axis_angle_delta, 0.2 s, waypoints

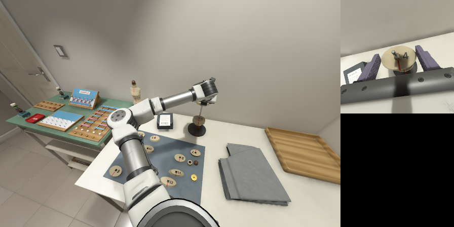R 860 -96 261, 71 -8 -70, -11 -99 0, 77. Base. Head 9 40. Camera 254 13 652, 75 12 -65, 15 -99 0

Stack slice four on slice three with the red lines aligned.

position: 0.0 0.0 -4.3; gripper: 6.7
base: 0.0 0.0 0.0
